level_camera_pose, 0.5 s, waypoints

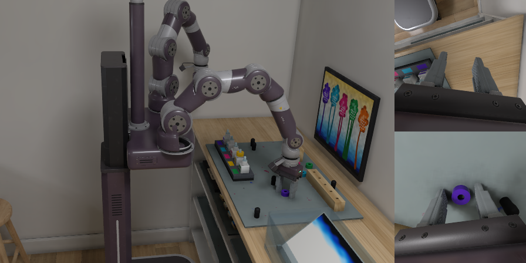R 372 875 1482, 0 100 0, -72 0 70, 50. L 39 693 2037, 0 100 0, 28 0 96, 46. Base. Camera 898, 2 40 92, 100 -4 0
R593719621500600500428500570050 L510673759500600500528500596046 B500500500

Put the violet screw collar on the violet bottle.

R593717621500600500428500570000
